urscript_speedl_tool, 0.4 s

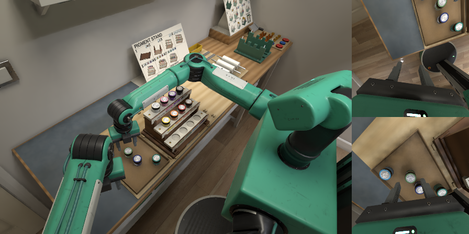R -149 739 492, 1 100 0, 91 -1 41, 56. L -154 614 253, 0 100 0, 94 0 34, 48. Camera 832, 6 74 67, 100 -8 0

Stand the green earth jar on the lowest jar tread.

speedl(in_tool([-0.001, 0.000, 0.037, 0.00, 0.00, 0.00]), a=5) # right
rq_move(126) # right
speedl(in_tool([0.000, 0.001, 0.000, 0.00, 0.00, 0.00]), a=5) # left
rq_move(144) # left
